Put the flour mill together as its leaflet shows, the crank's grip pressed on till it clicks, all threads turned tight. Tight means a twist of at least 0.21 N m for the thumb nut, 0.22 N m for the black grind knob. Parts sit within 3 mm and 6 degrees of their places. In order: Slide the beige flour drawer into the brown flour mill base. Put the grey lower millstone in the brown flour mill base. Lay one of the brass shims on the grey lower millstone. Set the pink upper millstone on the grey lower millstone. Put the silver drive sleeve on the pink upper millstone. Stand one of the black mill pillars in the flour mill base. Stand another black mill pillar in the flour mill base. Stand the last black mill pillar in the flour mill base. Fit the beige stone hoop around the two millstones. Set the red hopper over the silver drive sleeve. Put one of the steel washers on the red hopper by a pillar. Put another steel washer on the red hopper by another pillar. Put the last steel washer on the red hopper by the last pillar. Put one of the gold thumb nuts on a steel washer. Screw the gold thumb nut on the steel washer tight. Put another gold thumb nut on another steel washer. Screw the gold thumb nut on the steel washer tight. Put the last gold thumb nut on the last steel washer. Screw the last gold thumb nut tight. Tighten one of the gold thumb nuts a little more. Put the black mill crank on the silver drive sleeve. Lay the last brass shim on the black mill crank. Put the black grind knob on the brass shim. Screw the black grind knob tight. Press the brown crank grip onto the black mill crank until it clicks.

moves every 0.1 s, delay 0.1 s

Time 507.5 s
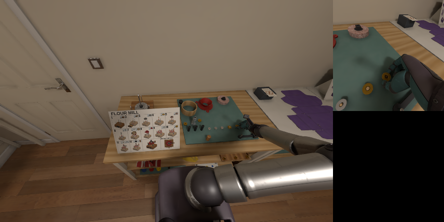C549 R639680366471591531573500568012t515528624i515566625m506544570r490540562l479539556e613574269

Rm500500497r500501497l500500498
hold
Rm500500497r500501497l500500498
hold
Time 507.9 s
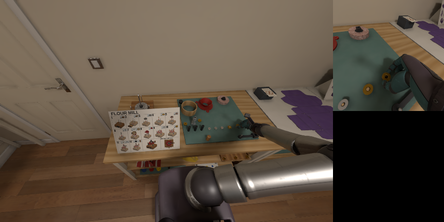C549 R639678366471591531573500568012t515528624i515566625m506544566r490541559l479540553e612573269

hold
R485494503500497500500m500501498r499501499l500501499
R469489506500495500500
R451483510500492499500
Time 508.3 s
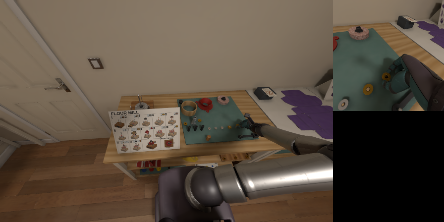C549 R638678366471591531573501568012t515528624i515566625m506544564r490541557l479540552e612573269

R439481511500490499500
R433480512500489500500
R431480513500489500500
R431480513500489500500
